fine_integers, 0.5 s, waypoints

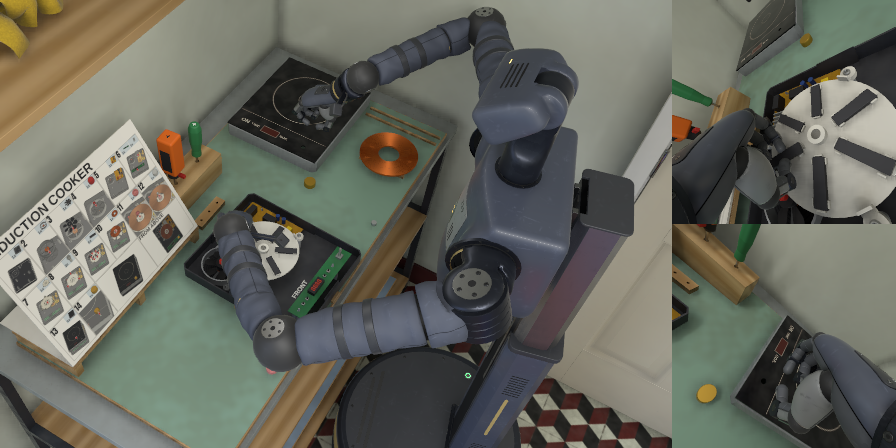R 493 -359 963, 0 0 -100, 99 -17 0, 7, tips 18 31 106, 18 63 108, 6 43 74, -10 40 66, -21 39 60. L 566 -15 881, 10 2 -99, -19 98 0, 3, tips 17 -34 106, 18 -59 108, 7 -45 63, -10 -43 56, -22 -41 51. Base. Camera 209 910 2253, 9 -61 -79, -96 -25 8
49339,-35881,96326,24012,20225,-5,705,1790,3107,10586,1805,6294,10776,650,4329,7383,-964,4002,6583,-2113,3902,5956,56554,-1470,88082,-2914,30265,182,282,1740,-3426,10610,1821,-5907,10812,650,-4510,6275,-993,-4346,5559,-2178,-4146,5085,0,0,0

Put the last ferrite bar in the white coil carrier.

49356,-35855,96324,24012,20224,-7,694,1798,3100,10588,1805,6287,10768,649,4405,7329,-967,4008,6583,-2091,3894,5960,56288,-1303,87467,-2918,30261,186,87,1778,-3428,10611,1817,-5809,10811,653,-4427,6331,-1006,-4374,5543,-2137,-4146,5081,-1,-1,2
